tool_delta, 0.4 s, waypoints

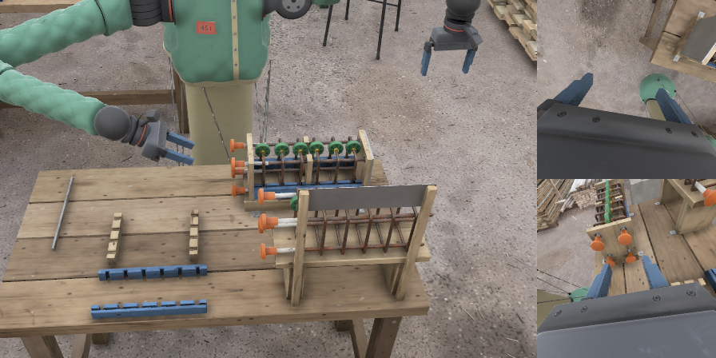R -194 952 1136, 87 50 7, 8 0 -100, 54. L 505 824 1356, 0 100 0, -99 0 -13, 110. Base. Camera 1154, 1 68 74, 100 -2 0

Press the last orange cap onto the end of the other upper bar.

done
